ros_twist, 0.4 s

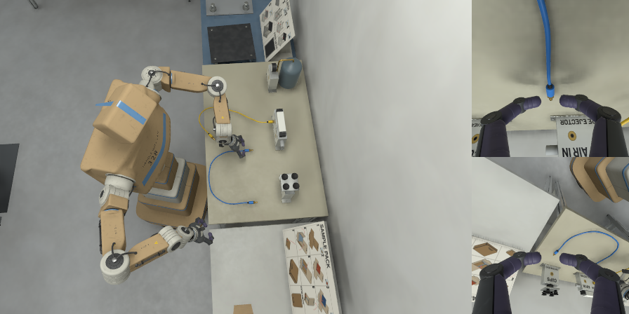R 399 -310 193, 34 29 -89, -65 76 0, 26, tips 0 -21 130, 0 21 131. L 484 176 32, 49 12 -87, -25 97 0, 26, tips 0 21 130, 0 -21 131. Base. Camera 536 -451 1642, -5 33 -94, 98 19 1

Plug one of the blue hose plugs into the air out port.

right_twist: {linear: {x: 0.000, y: 0.000, z: 0.000}, angular: {x: 0.00, y: 0.00, z: 0.00}}
right_gripper: {position: 0.025}
right_thumb: {thumb_x: 0.000, thumb_y: 0.000, thumb_z: 0.000}
right_index: {index_x: 0.000, index_y: 0.000, index_z: 0.000}
left_twist: {linear: {x: 0.033, y: 0.008, z: -0.059}, angular: {x: 0.00, y: 0.00, z: 0.00}}
left_gripper: {position: 0.017}
left_thumb: {thumb_x: 0.000, thumb_y: -0.014, thumb_z: -0.001}
left_index: {index_x: 0.000, index_y: 0.013, index_z: 0.002}
cmd_vel: {linear: {x: 0.000, y: 0.000}, angular: {z: 0.000}}
